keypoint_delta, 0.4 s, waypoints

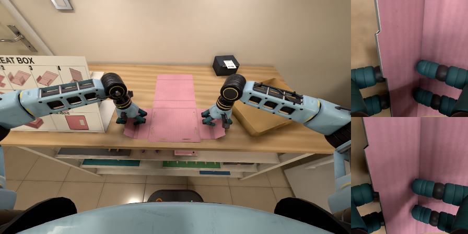R 178 490 309, -4 100 0, -100 -4 1, 9, tips 19 -15 106, 19 10 102, -19 10 102, -19 -13 104. L -192 489 314, 4 100 0, 100 -4 -1, 9, tips 19 15 106, 19 -10 102, -19 -10 102, -19 12 103. Base. Head 0 54. Camera 483, 0 81 58, 100 0 0

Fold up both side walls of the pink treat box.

R499502500479499500497498500t500506496i500494500m500493499r500508496 L501503499504498502520499502t500493496i500503501m500503501r500492498 B500500500
